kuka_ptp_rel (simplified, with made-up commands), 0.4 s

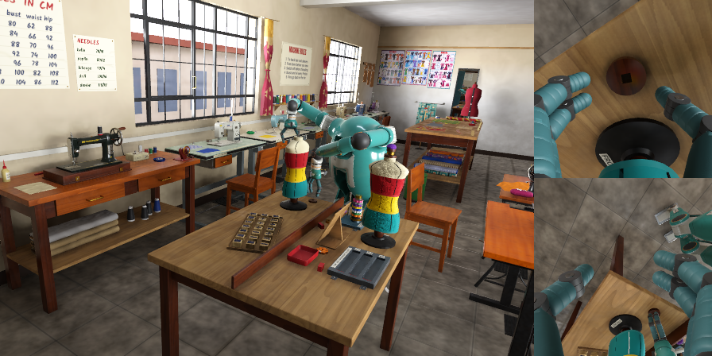R joints 111 108 -83 135 113 -90 -100, 295 -331 1072, 1 0 -100, -86 51 -1, 59, tips 0 -39 146, 12 38 146, -12 38 147. L joints 97 40 -96 108 85 -67 -10, 387 47 836, 0 0 -100, 15 99 0, 64, tips 0 41 145, 12 -40 147, -12 -40 147. Torso joints 474. Base. Camera 1797 1561 1492, -55 -79 -27, -82 56 5

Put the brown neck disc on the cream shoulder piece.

R: GRIP(60.3)
L: PTP_REL {A1 -2.68, A2 -1.28, A3 -1.15, A4 -2.43, A5 -2.01, A6 1.47, A7 -0.96}
L: GRIP(64.4)
